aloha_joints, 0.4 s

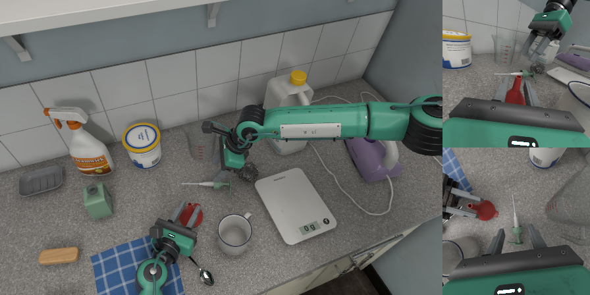R joints 83 0 -103 57 -82 52 -18, 704 143 1002, 12 38 -92, 95 -30 0, 52. L joints 6 37 -18 94 -67 26 -78, 634 249 966, 73 -67 -13, -68 -74 1, 34. Torso joints 783. Camera 251 330 1717, 57 -25 -78, -37 -93 3
[0.101, 0.641, -0.314, 1.646, -1.174, 0.459, -1.362, 0.31, 1.449, -0.002, -1.800, 0.995, -1.428, 0.913, -0.309, 0.47, 0.783]

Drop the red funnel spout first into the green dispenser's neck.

[0.101, 0.643, -0.314, 1.648, -1.173, 0.459, -1.359, 0.25, 1.449, -0.003, -1.800, 0.994, -1.428, 0.913, -0.309, 0.47, 0.783]
